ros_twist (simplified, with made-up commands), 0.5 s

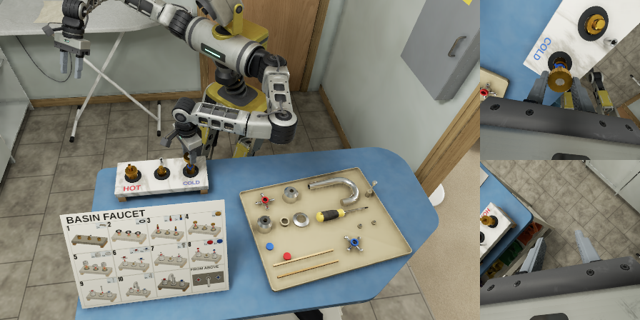R 498 -318 296, 46 12 -88, 24 -97 0, 52. L 413 162 145, -1 0 -100, -28 -96 0, 39. Base. Camera 922 748 1040, -52 -38 -76, -63 77 5

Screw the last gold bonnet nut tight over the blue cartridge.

right_twist: {linear: {x: 0.000, y: 0.000, z: 0.000}, angular: {x: 0.00, y: 0.00, z: 0.00}}
right_gripper: {position: 0.052}
left_twist: {linear: {x: 0.000, y: 0.000, z: -0.064}, angular: {x: 0.00, y: 0.00, z: 0.00}}
left_gripper: {position: 0.031}
cmd_vel: {linear: {x: 0.000, y: 0.000}, angular: {z: 0.000}}
